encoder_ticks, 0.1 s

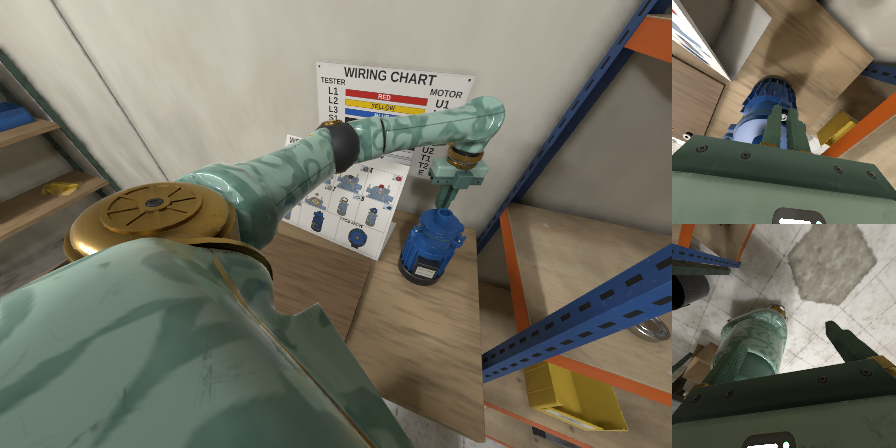R joints -10 43 -19 127 69 -113 81, 258 -288 -13, 0 -1 -100, -12 -99 1, 110. L joints 85 34 -72 66 117 -119 124, 591 273 213, 0 0 -100, 81 -59 0, 9. Torso joints 361. Base. Head 55 46. Camera 104 66 599, 40 57 -72, 82 -57 0
1931,2538,1831,3494,2834,757,2972,110,3011,2431,1226,2794,3384,692,3457,9,361,0,0,2048,2674,2571

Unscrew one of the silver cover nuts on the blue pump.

1931,2538,1831,3493,2834,757,2971,110,3017,2433,1216,2796,3388,698,3512,23,361,0,0,2048,2674,2571
